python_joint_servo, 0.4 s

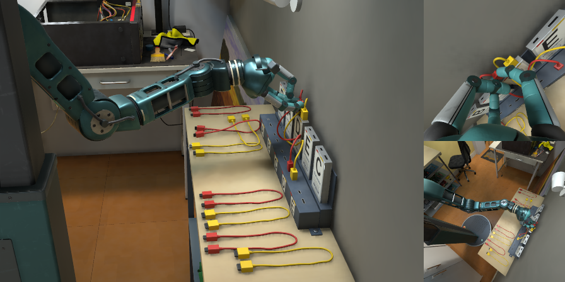R joints 59 24 76 -91 -30 -101, 294 -609 182, -7 -86 -51, -10 51 -85, 17, tips 0 22 124, 12 7 150, -12 7 151. Torso joints 670. Base. Camera -807 -291 688, 87 -9 -48, -10 -99 0
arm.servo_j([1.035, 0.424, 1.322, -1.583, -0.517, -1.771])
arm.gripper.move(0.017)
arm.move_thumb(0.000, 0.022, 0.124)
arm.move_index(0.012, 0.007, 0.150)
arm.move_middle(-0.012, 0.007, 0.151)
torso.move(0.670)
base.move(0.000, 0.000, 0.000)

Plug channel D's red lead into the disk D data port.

arm.servo_j([1.055, 0.416, 1.314, -1.616, -0.523, -1.588])
arm.gripper.move(0.002)
arm.move_index(-0.009, -0.005, 0.136)
arm.move_middle(0.009, -0.005, 0.137)
